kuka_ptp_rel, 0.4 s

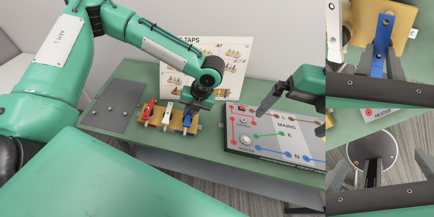R joints 114 45 -85 128 -63 97 -95, 395 -156 288, 0 0 -100, 0 -100 0, 110. L joints 106 25 -109 117 99 -81 100, 456 73 103, -3 13 -99, 20 -97 -14, 21. Torso joints 618. Base. Head 25 52. Camera 123 31 547, 55 26 -79, 43 -90 0

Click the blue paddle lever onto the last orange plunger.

L: PTP_REL {A1 -0.81, A2 -0.26, A3 -0.48, A4 -0.14, A5 -0.96, A6 0.50, A7 0.28}
L: GRIP(11.7)
